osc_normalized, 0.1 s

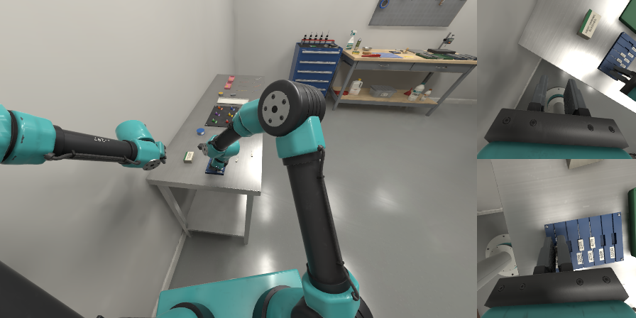R 623 46 46, 25 44 -86, 96 -26 14, 8. L 557 256 190, 41 4 -91, 10 -99 0, 30. Camera 51 -11 654, 70 -10 -70, -13 -99 0

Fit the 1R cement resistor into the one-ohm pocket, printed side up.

[-0.002, 0.000, -0.004, 0.000, 0.000, 0.000, 0.86, 0.000, 0.000, 0.000, 0.000, 0.000, 0.000, 0.36]
